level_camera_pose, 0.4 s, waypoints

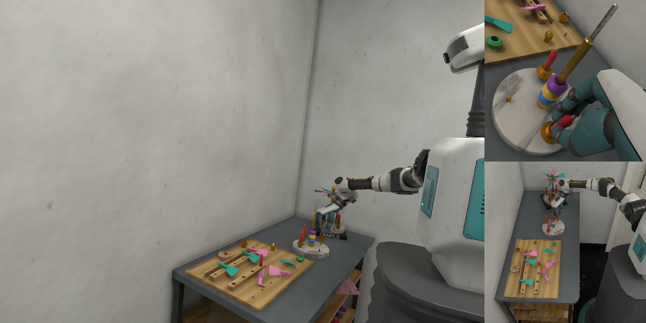R 432 451 1305, -6 98 -17, -100 -6 2, 4, tips 15 36 124, 24 54 125, 6 56 125, -11 43 56, -22 42 51. Base. Camera 545, 1 12 99, 100 -9 0
R608613576494598483400494502004t500500500i500500500m500500500r500500500l500500500 B500500500

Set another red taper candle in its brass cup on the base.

R608617576494598483400494502000t499509497i499497499m499493497
